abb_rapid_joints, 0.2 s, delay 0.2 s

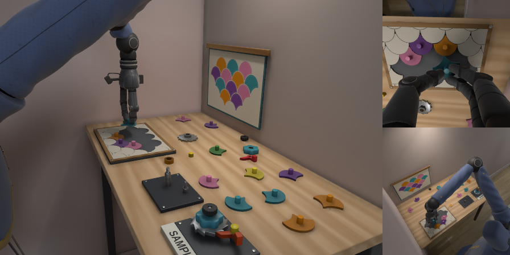R joints 127 8 -104 113 -68 31 112, 578 136 81, 0 -1 -100, 12 99 -1, 6, tips 0 -15 176, 15 15 178, -15 13 177. Torso joints 412. Base. Camera 224 -878 395, 49 81 -32, 86 -51 2
MoveAbsJ [127.4,8.3,-104.4,112.5,-68.0,31.0,112.5], vmax, fine, tool0;
g_MoveTo 6.3;
Set_thumb [0.0,-14.8,175.8];
Set_index [15.2,14.7,177.7];
Set_middle [-15.2,13.3,177.0];
Set_torso [412.3];
Set_base [0.0,0.0,0.0];

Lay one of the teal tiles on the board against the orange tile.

MoveAbsJ [124.5,5.9,-103.9,112.0,-67.3,28.2,123.5], vmax, fine, tool0;
g_MoveTo 3.4;
Set_thumb [0.0,-13.3,175.4];
Set_index [15.2,11.8,176.7];
Set_middle [-15.2,13.6,176.9];
